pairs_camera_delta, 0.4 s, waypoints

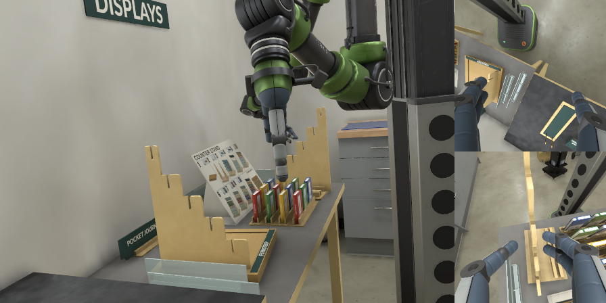R 286 -62 1803, 68 68 -26, -50 17 -85, 38, tips 0 -28 146, 12 27 147, -12 27 147. L 86 -1 684, 13 90 41, -5 42 -91, 126, tips 0 75 145, 12 -74 147, -12 -74 147. Base. Camera 504, -11 -98 -16

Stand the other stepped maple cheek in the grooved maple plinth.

R: position x=+2 y=+4 z=-3 grip=-2 thumb thumb_x=+0 thumb_y=+2 thumb_z=+0 index index_x=+0 index_y=-2 index_z=+0 middle middle_x=+0 middle_y=-2 middle_z=+0 | base forward=+0 left=+0 turn_left=+0.0
